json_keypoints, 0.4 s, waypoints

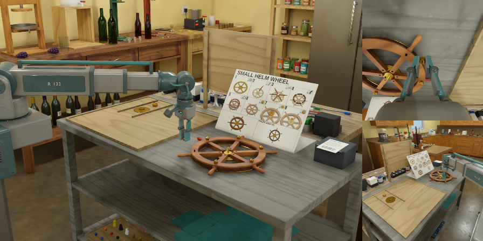R 572 -402 80, 0 1 -100, -3 100 1, 14. Camera -558 -1486 703, 67 66 -33, 70 -72 0
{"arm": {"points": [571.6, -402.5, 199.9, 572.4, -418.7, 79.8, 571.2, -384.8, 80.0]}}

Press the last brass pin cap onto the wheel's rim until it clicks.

{"arm": {"points": [576.9, -449.2, 183.0, 577.6, -462.3, 63.0, 576.7, -436.0, 63.0]}}
